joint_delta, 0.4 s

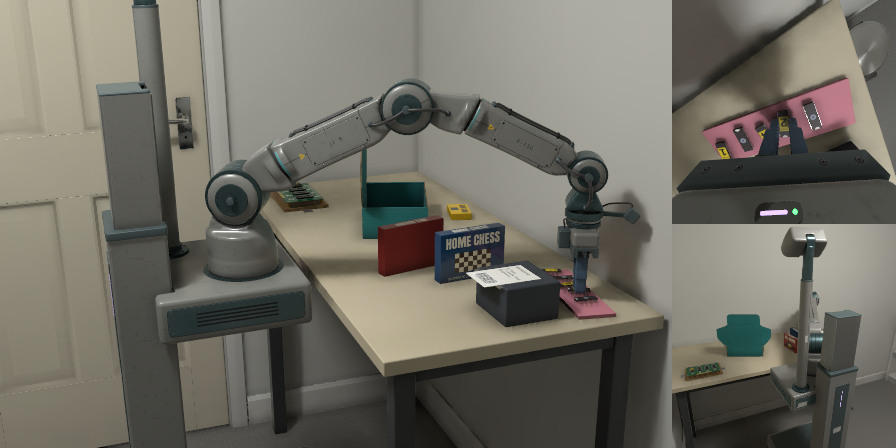R joints 25 58 -3 59 3 64 -2, 659 -304 27, 0 0 -100, -45 -89 0, 13. Torso joints 449. Base. Camera -221 -1582 635, 28 91 -30, 95 -30 -3

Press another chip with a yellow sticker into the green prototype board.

R487408517588482502441487 B500500500
